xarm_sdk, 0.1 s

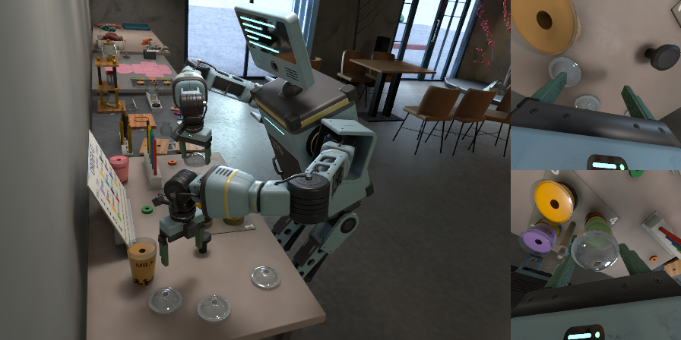R 428 -42 215, -13 -15 -98, 76 -66 0, 81. L 547 312 108, -1 -1 -100, -91 -41 2, 101. Base. Camera 715 1095 784, -37 -81 -46, -93 37 10
right.set_servo_cartesian([428.5, -41.7, 215.0, 179.9, 11.6, 49.0])
right.set_gripper_position(629)
left.set_servo_cartesian([546.8, 311.7, 107.6, 179.1, -0.1, -66.1])
left.set_gripper_position(782)
base.move(0.0, 0.0, 0.0)

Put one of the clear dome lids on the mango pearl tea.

right.set_servo_cartesian([428.5, 7.5, 228.4, 179.9, 11.4, 49.1])
right.set_gripper_position(621)
left.set_servo_cartesian([581.1, 346.6, 92.3, 179.7, 0.1, -62.5])
base.move(-0.1, -0.1, 0.0)
